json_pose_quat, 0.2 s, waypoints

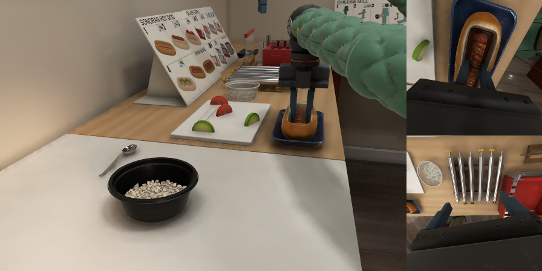R 588 -654 269, 0 0 -100, -17 -99 0, 110. L 608 -143 45, 0 0 -100, -93 37 0, 24. Camera 898 631 323, -6 -92 -38, -100 8 -3
{"right": {"position": [0.588, -0.654, 0.269], "rotation": [0.000, -0.996, 0.086, 0.001], "gripper": 0.110}, "left": {"position": [0.608, -0.143, 0.045], "rotation": [0.000, 0.562, -0.827, -0.001], "gripper": 0.024}}

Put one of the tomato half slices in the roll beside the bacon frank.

{"right": {"position": [0.589, -0.654, 0.268]}, "left": {"position": [0.610, -0.145, 0.070], "rotation": [0.000, 0.561, -0.828, -0.003]}}
